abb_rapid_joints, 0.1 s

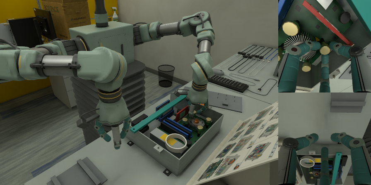R joints 115 51 -109 101 -109 106 42, 491 -303 187, 0 0 -100, -87 49 0, 32, tips 0 -24 147, 21 12 147, -21 12 147. L joints 107 18 -125 90 -95 85 -162, 513 134 65, -9 14 -99, -94 31 13, 23, tips 0 21 147, 18 -8 145, -16 -8 146. Torso joints 314. Base. Camera 833 -525 587, -62 59 -51, 70 72 -2
T_ROB_R: MoveAbsJ [114.7,51.2,-109.4,100.6,-108.7,105.8,42.2], vmax, fine, tool0;
T_ROB_R: g_MoveTo 32.4;
T_ROB_R: Set_thumb [0.0,-24.2,146.8];
T_ROB_R: Set_index [20.9,11.9,146.9];
T_ROB_R: Set_middle [-20.9,12.4,146.9];
T_ROB_L: MoveAbsJ [107.2,18.2,-125.1,89.5,-95.4,84.6,-161.6], vmax, fine, tool0;
T_ROB_L: g_MoveTo 22.9;
T_ROB_L: Set_thumb [0.0,20.5,147.1];
T_ROB_L: Set_index [17.7,-8.3,144.9];
T_ROB_L: Set_middle [-16.3,-8.2,145.9];
Set_torso [313.9];
Set_base [0.0,0.0,0.0];

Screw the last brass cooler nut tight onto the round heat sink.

T_ROB_R: MoveAbsJ [114.8,51.3,-109.4,100.6,-108.7,105.8,42.2], vmax, fine, tool0;
T_ROB_R: g_MoveTo 32.1;
T_ROB_R: Set_thumb [0.0,-24.4,147.2];
T_ROB_R: Set_index [20.9,11.8,146.9];
T_ROB_R: Set_middle [-20.5,12.3,146.8];
T_ROB_L: MoveAbsJ [107.2,17.9,-125.2,89.4,-95.4,84.9,-159.6], vmax, fine, tool0;
T_ROB_L: g_MoveTo 24.5;
T_ROB_L: Set_thumb [0.0,21.2,147.1];
T_ROB_L: Set_index [17.8,-8.6,144.8];
T_ROB_L: Set_middle [-17.2,-9.4,146.0];
Set_base [0.0,-0.2,0.0];
